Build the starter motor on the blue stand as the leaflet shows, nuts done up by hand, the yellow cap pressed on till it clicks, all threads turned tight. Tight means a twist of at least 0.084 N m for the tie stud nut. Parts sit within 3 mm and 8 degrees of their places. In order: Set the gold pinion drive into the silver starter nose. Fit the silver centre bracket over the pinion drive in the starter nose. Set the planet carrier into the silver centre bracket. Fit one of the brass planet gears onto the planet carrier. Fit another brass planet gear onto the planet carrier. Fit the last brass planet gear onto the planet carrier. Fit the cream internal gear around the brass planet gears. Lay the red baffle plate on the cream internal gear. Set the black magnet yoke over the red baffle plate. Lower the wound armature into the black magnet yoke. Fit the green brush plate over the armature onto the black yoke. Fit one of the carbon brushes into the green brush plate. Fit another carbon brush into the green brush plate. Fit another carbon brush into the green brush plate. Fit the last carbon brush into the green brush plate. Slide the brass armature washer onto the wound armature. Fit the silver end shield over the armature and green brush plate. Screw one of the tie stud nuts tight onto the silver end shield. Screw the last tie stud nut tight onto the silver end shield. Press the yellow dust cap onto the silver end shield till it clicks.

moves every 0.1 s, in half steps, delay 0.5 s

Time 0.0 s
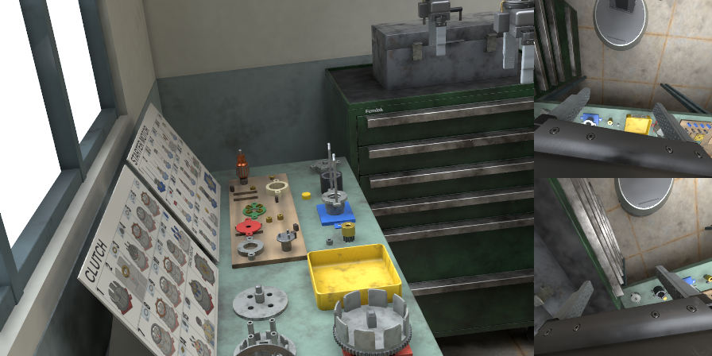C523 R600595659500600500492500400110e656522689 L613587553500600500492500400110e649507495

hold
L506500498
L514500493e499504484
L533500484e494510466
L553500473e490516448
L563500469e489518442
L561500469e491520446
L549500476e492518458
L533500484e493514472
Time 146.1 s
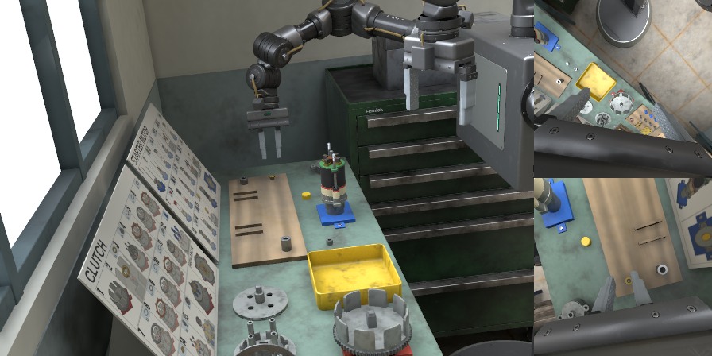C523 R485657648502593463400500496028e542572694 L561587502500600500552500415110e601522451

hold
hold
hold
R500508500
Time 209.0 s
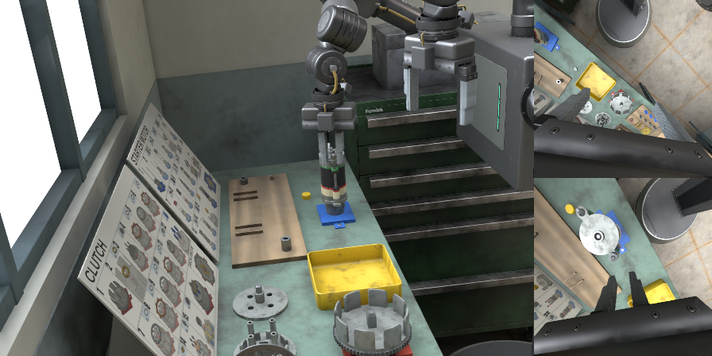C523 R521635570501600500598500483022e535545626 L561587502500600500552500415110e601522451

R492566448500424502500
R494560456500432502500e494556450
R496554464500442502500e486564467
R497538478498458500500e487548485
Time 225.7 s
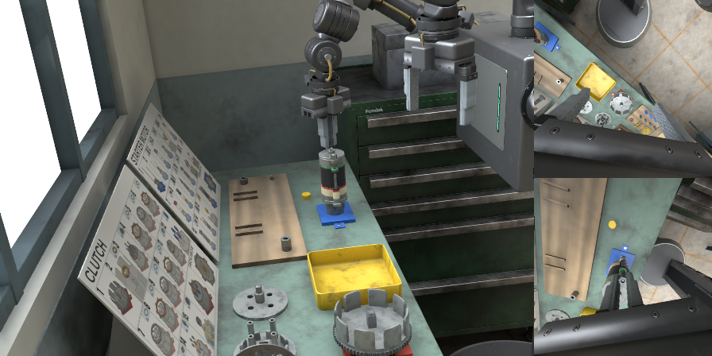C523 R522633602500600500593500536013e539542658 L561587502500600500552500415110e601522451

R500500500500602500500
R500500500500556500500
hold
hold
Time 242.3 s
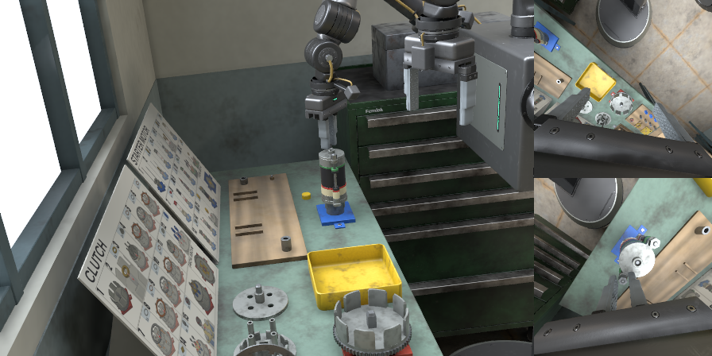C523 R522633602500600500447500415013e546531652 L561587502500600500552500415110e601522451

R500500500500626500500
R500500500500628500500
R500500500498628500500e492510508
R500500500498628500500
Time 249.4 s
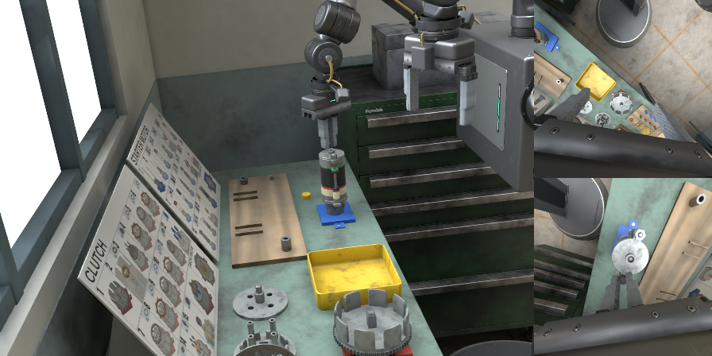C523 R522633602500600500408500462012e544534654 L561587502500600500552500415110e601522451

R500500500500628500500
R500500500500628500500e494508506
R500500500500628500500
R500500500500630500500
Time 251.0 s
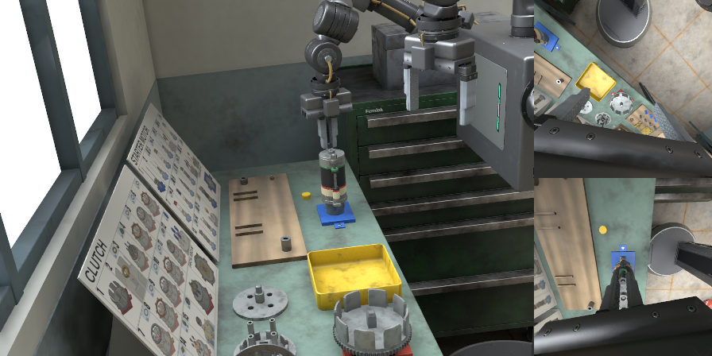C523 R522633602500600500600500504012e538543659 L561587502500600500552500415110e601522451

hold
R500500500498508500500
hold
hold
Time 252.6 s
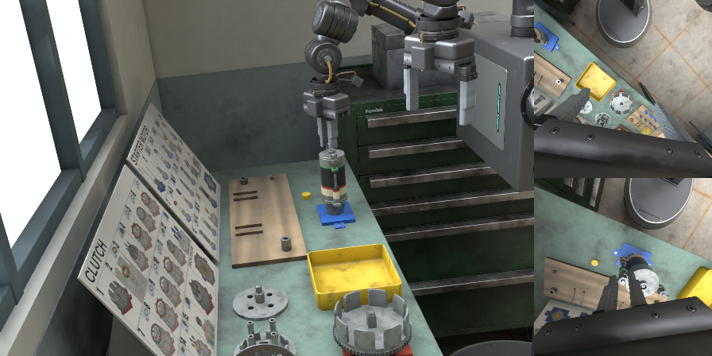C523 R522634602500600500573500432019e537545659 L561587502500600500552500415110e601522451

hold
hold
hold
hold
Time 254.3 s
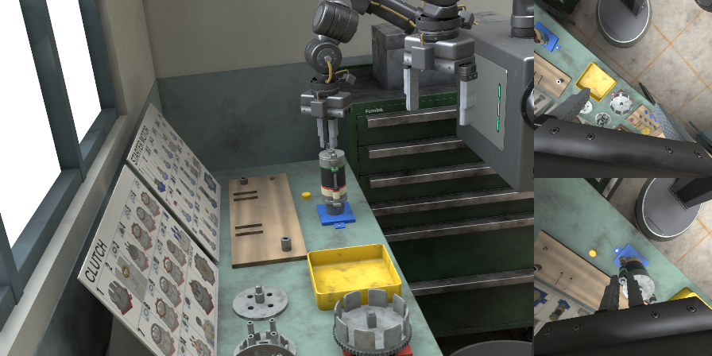C523 R522634602500600500583500444014e537544659 L561587502500600500552500415110e601522451

R500500500
hold
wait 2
R500482502
R498466504500498500500
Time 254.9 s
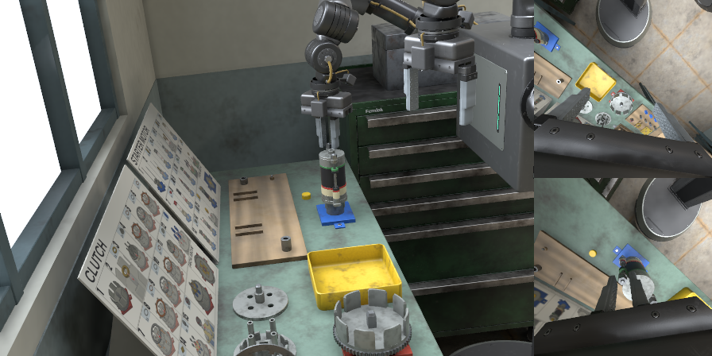C523 R522634602500600500583500444022e537544659 L561587502500600500552500415110e601522451

R491454512500492500500
R481460525500484500511
R464496546500470500500
R453538558500458500500
R451576560500450500500e484542533
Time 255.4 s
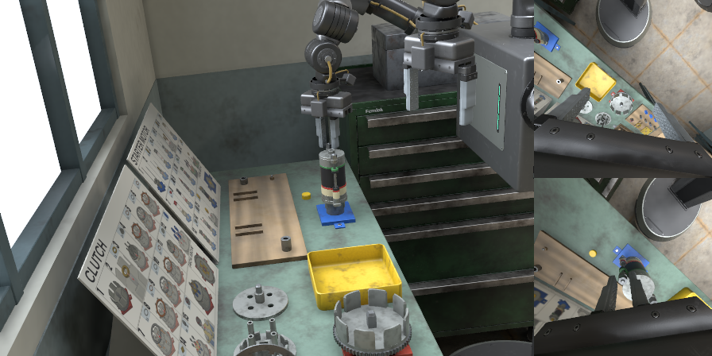C523 R522632602500600500583500444022e539543660 L561587502500600500552500415110e601522451

R457594556500446500500e477550527
R466606546500444502500e473558519
R474610535500444502500e471564513
R481606525500450502500e472562505
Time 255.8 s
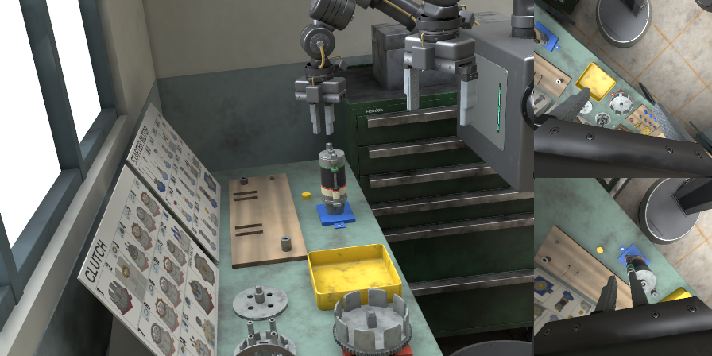C523 R517627608500600500590500457033e540543665 L561587502500600500552500415110e601522451

R487594517500456500500
R492568508500468502500
R498544502500478502500
R502520500
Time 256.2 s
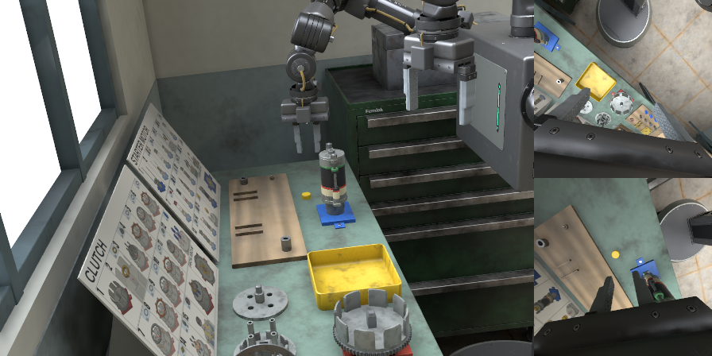C523 R509646618500600500600500493033e535554669 L561587502500600500552500415110e601522451

hold
hold
hold
hold
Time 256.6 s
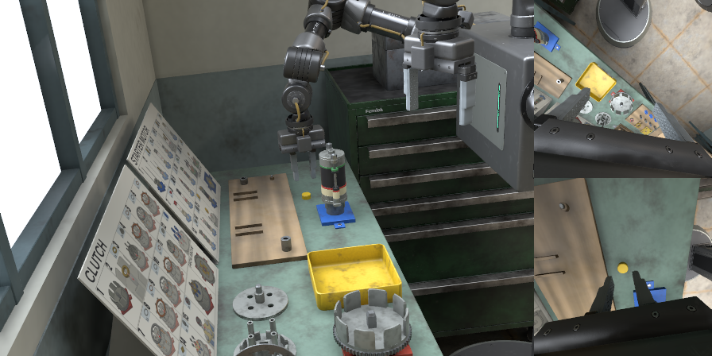C523 R506663621500600500598500520033e531563669 L561587502500600500552500415110e601522451

hold
hold
R500508500
R500520500
R500534500
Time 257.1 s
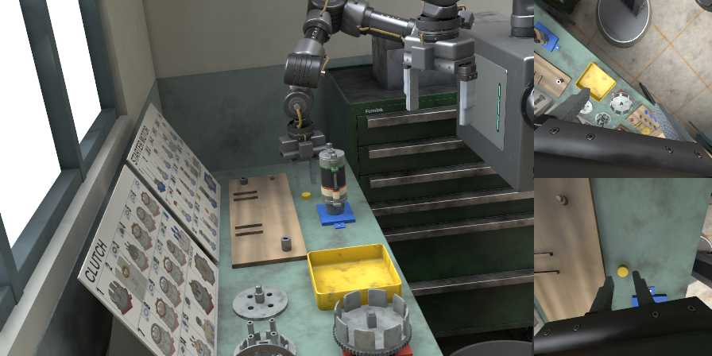C523 R507665621500600500597500522033e531564669 L561587502500600500552500415110e601522451

R498542498
R500536500
R500524500
R500510500
hold
R500500500
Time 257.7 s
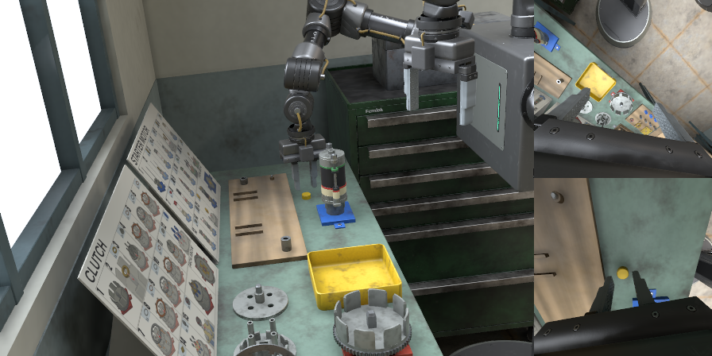C523 R507669621500600500597500522033e529568668 L561587502500600500552500415110e601522451

R500500500500500500467
hold
hold
hold
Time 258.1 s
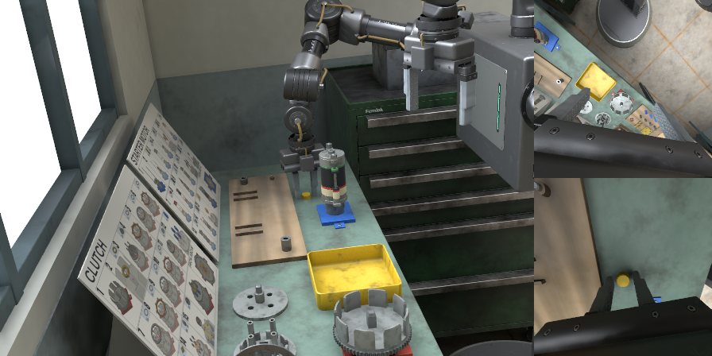C523 R506673621500600500598500522033e528570668 L561587502500600500552500415110e601522451

hold
hold
R500486500
R502466500500498500500
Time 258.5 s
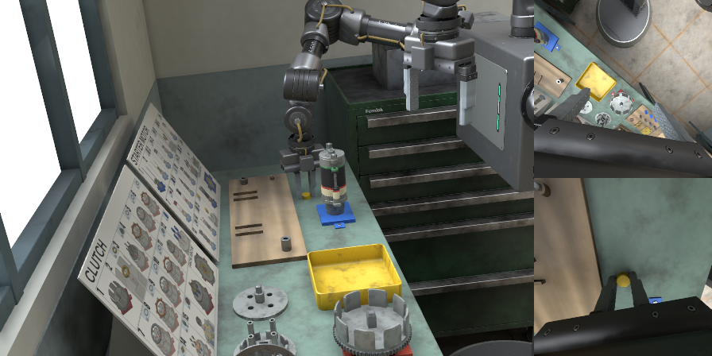C523 R506673621500600500598500522022e528570668 L561587502500600500552500415110e601522451

R502434498500496500500e516450501
R504410496500490500500e524432501
R507394486500476500500e530422495
R513390477500462498500
R518392465500452498500
R524398455500448498500
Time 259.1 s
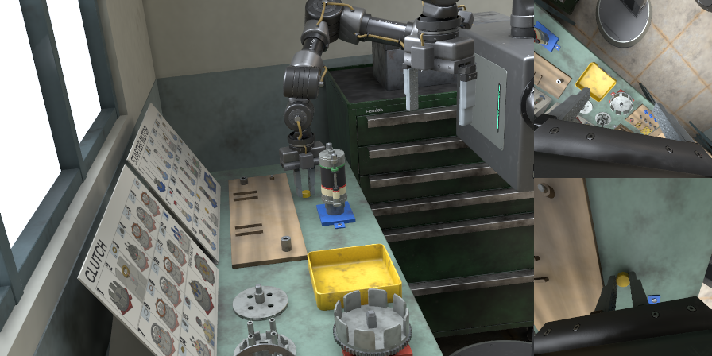C523 R507669621500600500597500523022e530566668 L561587502500600500552500415110e601522451

R531406444500448500500
R535412436500448500500e528434453
R540426426500450500500e525440445
R542440422500450500500
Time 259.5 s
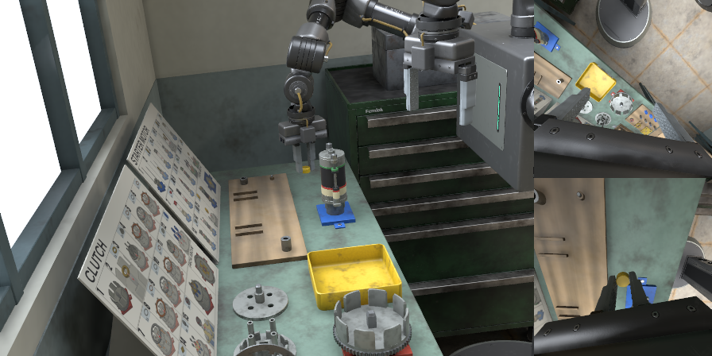C523 R508649618500600500591500540022e536551667 L561587502500600500552500415110e601522451

R539474428500458500500
R531502442500466500500
R518522465500476498500
R507524486500484498500
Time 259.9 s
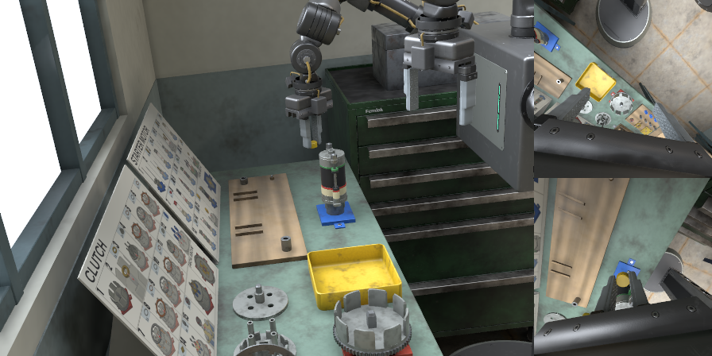C523 R514630607500600500571500570022e542538658 L561587502500600500552500415110e601522451

R502516496498492500500
hold
hold
R500500502
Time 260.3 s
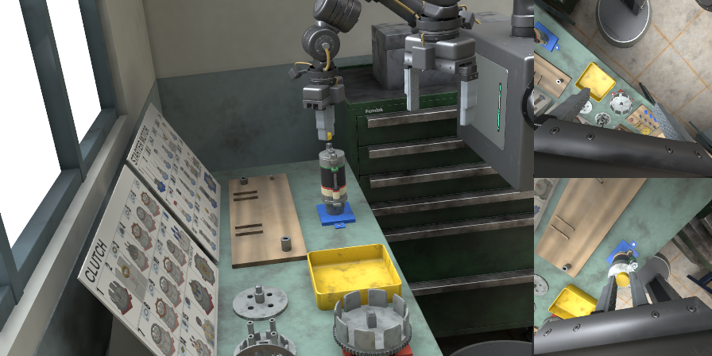C523 R522626594500600501550500587022e542535649 L561587502500600500552500415110e601522451

hold
hold
hold
hold
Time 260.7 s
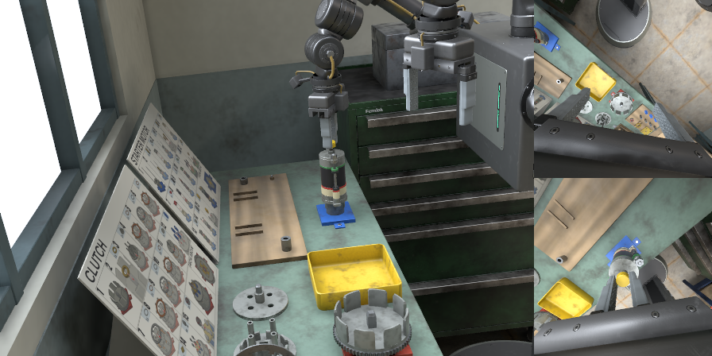C523 R522629592500600500545500589022e541536649 L561587502500600500552500415110e601522451

hold
R500506500
R500510502
R500514502
R500514502
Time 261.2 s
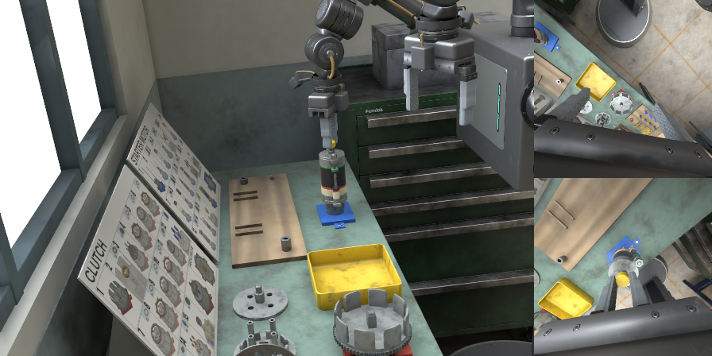C523 R522629593500600500545500589022e541536649 L561587502500600500552500415110e601522451

R500514500
R502514500
hold
R502512500
hold
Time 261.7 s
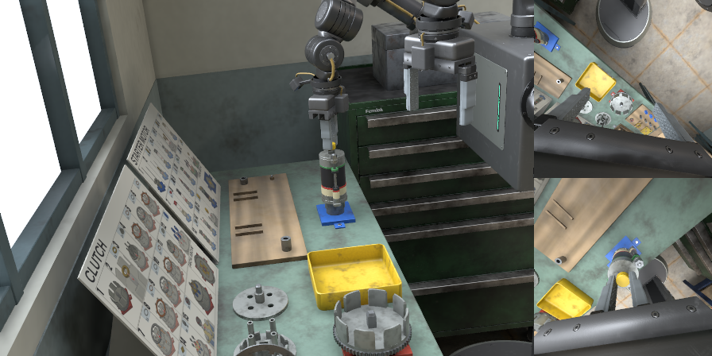C523 R522631593500600500545500589022e540538649 L561587502500600500552500415110e601522451

hold
hold
R500502500500500500510
R500502500500500500506
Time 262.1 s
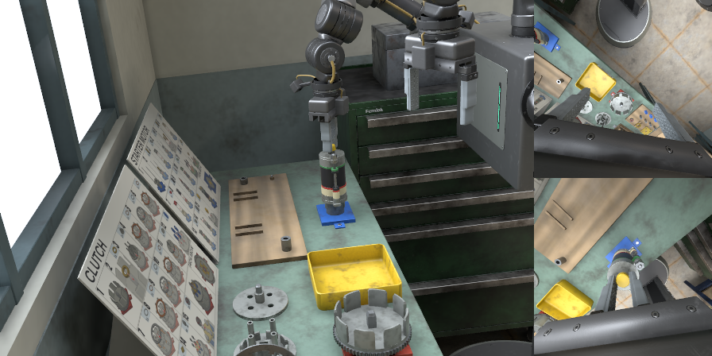C523 R522632593500600499545501589022e539539649 L561587502500600500552500415110e601522451

hold
hold
R500498500
R500492500
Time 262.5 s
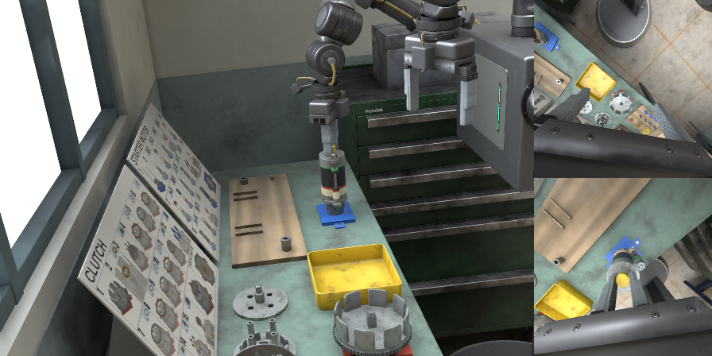C523 R522633593500600500545500589022e539539649 L561587502500600500552500415110e601522451

R500486500
R500484500
R500484500
hold
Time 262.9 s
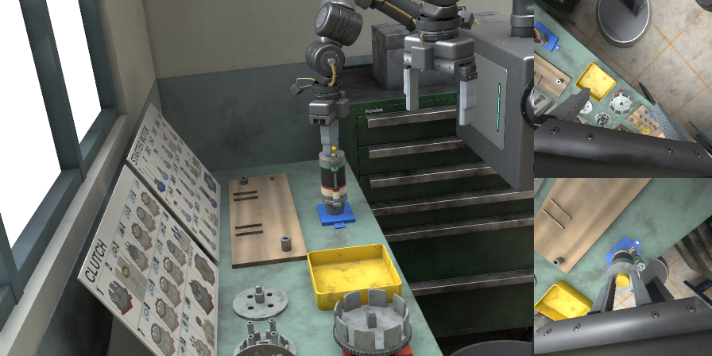C523 R522633593500600500545500589028e539539649 L561587502500600500552500415110e601522451

hold
hold
R500500500500500500472
hold
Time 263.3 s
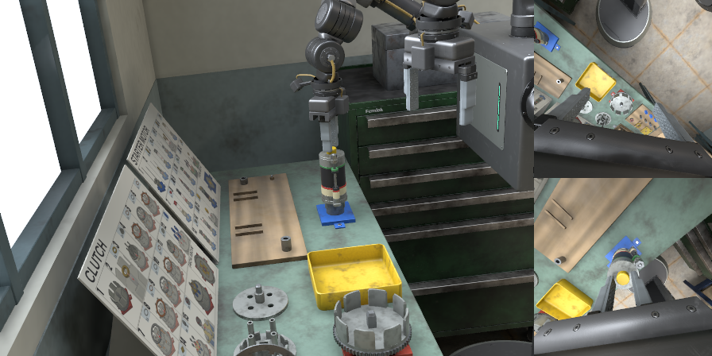C523 R522630593500600500545500589028e540537649 L561587502500600500552500415110e601522451

hold
hold
hold
hold
R500502500
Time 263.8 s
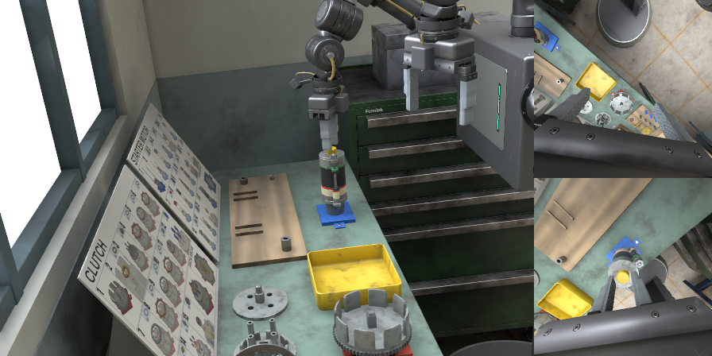C523 R522630593500600500545500589020e540537649 L561587502500600500552500415110e601522451

R500508500
R500514500
R502516502
R500520502
R500526500e494510492
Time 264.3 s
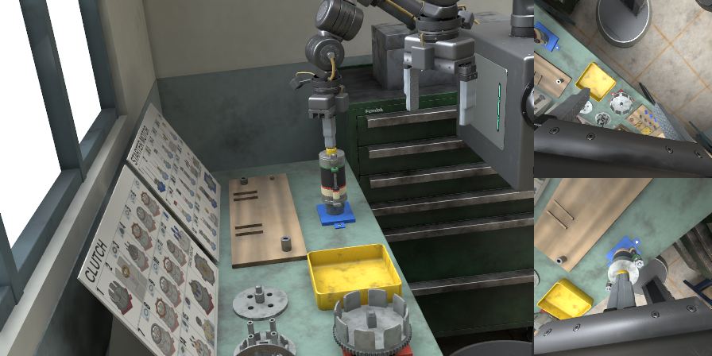C523 R522630593500600500545500589000e540537649 L561587502500600500552500415110e601522451

R500530500
hold
R500524500
R500514502
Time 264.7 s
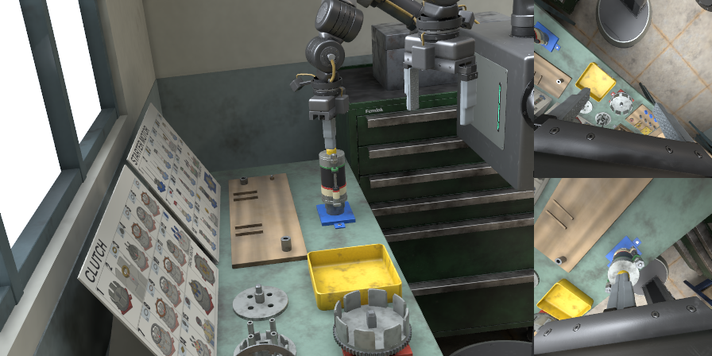C523 R522631593499600499545501589000e539538649 L561587502500600500552500415110e601522451

R500504502
R500496500
R500492500500500500528
R502490500
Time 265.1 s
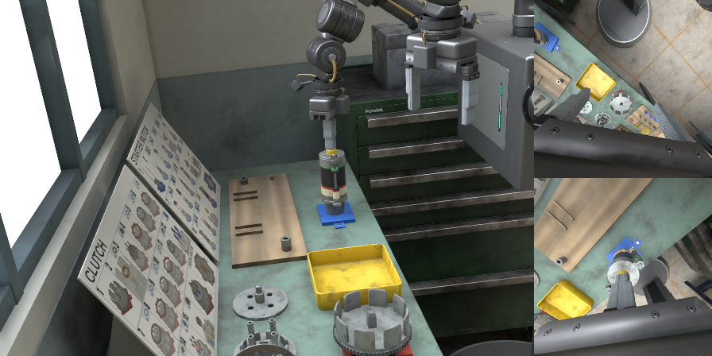C523 R522631593499600499545501589000e540537649 L562587502500600500552500415110e601522451

hold
hold
hold
hold
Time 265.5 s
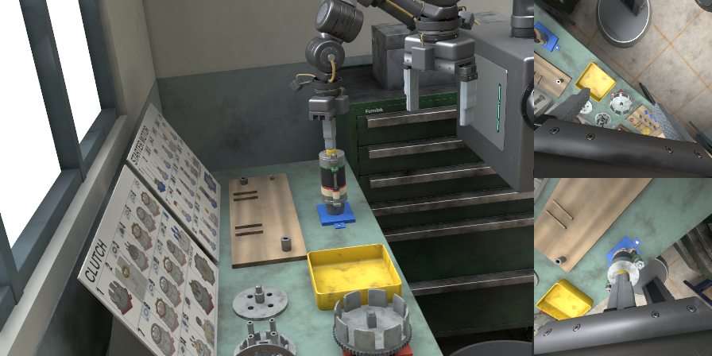C523 R522631593500600500545500589000e540537649 L561588502500600500552500415110e601522451

R500506502
R500516500
R500522500
R500518500
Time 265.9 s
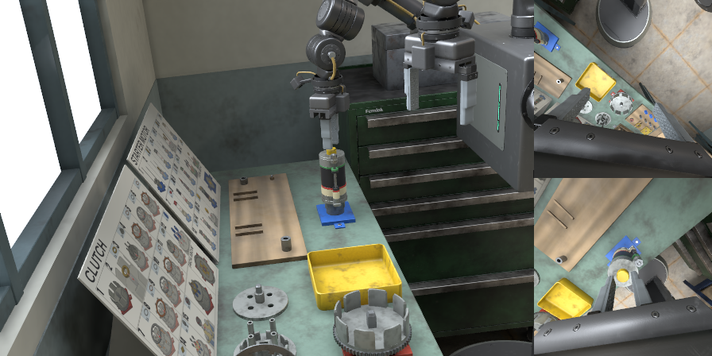C523 R523630593499600500545501589028e541537649 L561587502500600500552500415110e601522451

hold
R500502500
hold
R500500500500500500472
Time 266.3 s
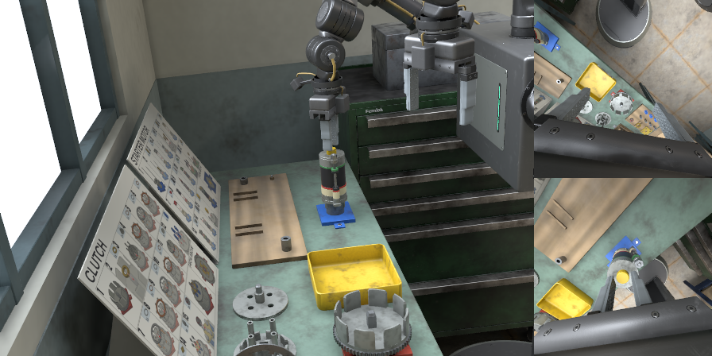C523 R522632593500600500545501589028e540538649 L561587502500600500552500415110e601522451

hold
hold
hold
hold
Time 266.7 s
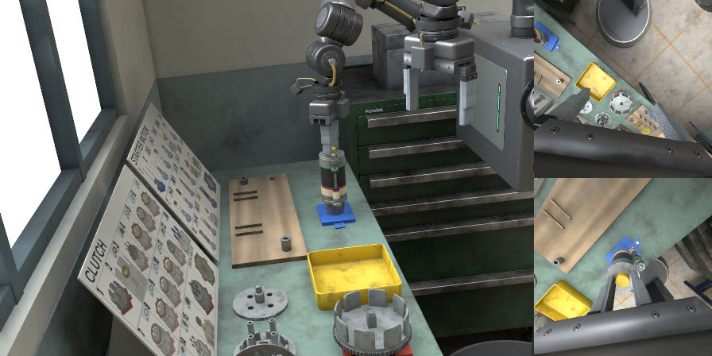C523 R522633593499600500545501589028e539539649 L561587502500600500552500415110e601522451

hold
hold
hold
R500498500
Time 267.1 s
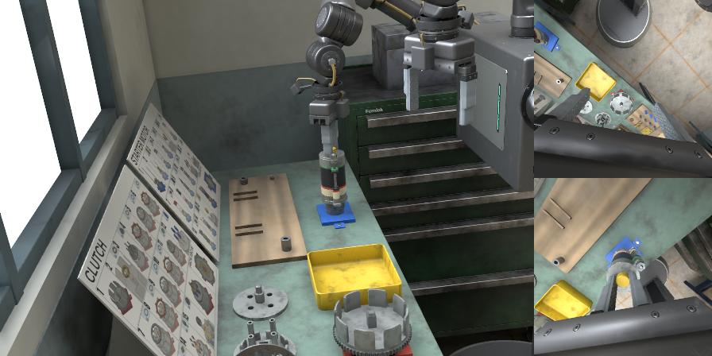C523 R522633593500600500545500589022e539539649 L561587502500600500552500415110e601522451

hold
R500496500
hold
hold
R500496500500500500510
R500496500500500500506
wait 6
R502488500
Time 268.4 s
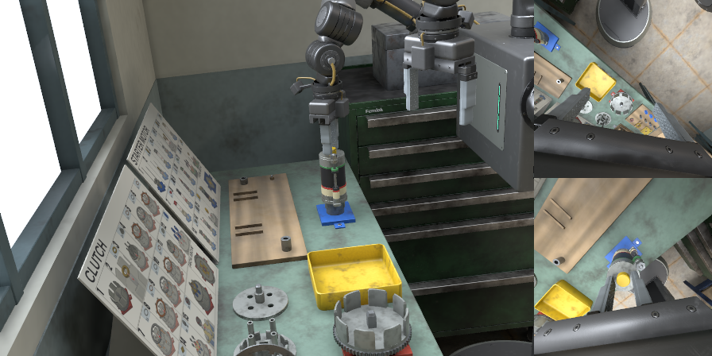C523 R522633593500600500545500589028e539538649 L561587502500600500552500415110e601522451

R500474504
R499458518
R500450538
R499452564e537470556
R496460582
R496474586
R496484578
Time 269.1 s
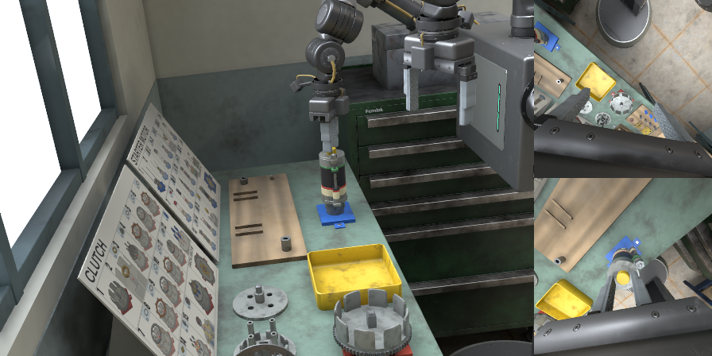C523 R522630593500600500545500589028e541536650 L561587502500600500552500415110e601522451

R497492556
R500494534
R501498516
hold
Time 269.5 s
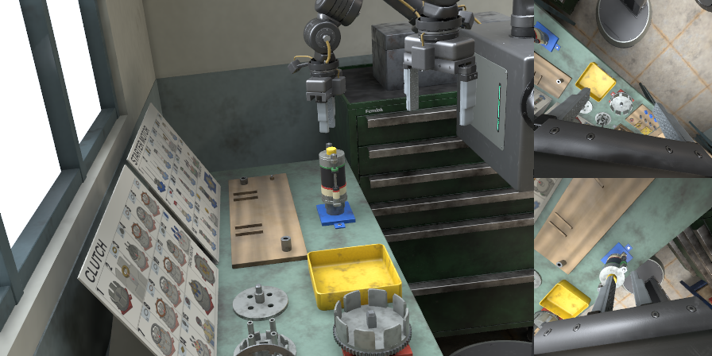C523 R522622604500600500545501589028e547532659 L561587502500600500552500415110e601522451

hold
R500500500
hold
hold
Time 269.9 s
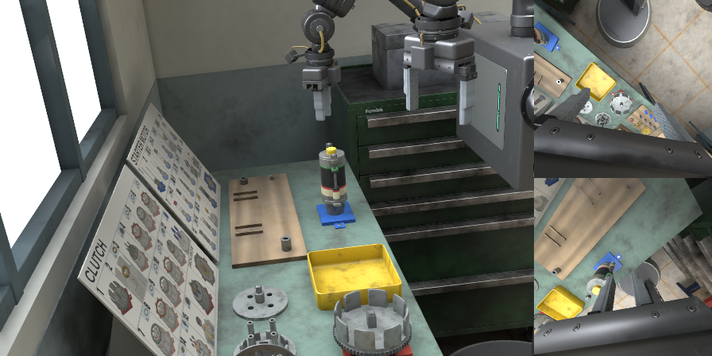C523 R521619616500600500545501589028e551532670 L561587502500600500552500415110e601522451

hold
hold
hold
hold
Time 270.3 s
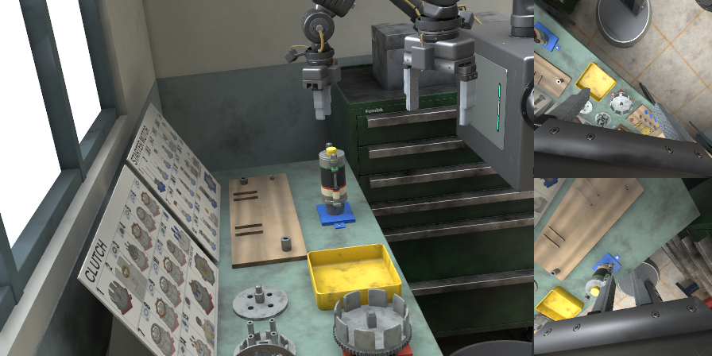C523 R521619617500600500545500589028e551532670 L561587502500600500552500415110e601522451

hold
hold
hold
hold
